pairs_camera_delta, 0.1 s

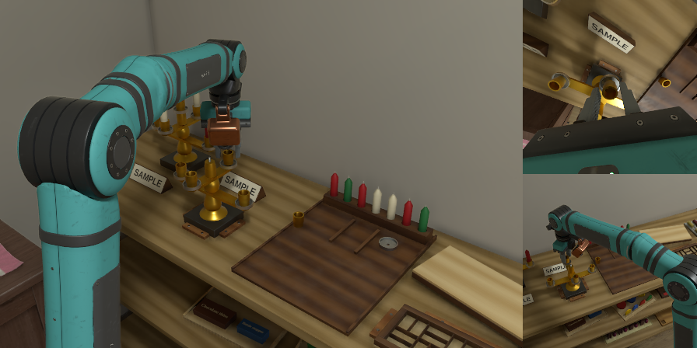R -78 -52 1306, 1 86 51, 100 -1 -1, 35. Camera 782, -2 -86 -51

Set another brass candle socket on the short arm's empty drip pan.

position x=+0 y=+1 z=+0 rotation rx=-0.6 ry=-27.5 rz=-16.3 grip=+6
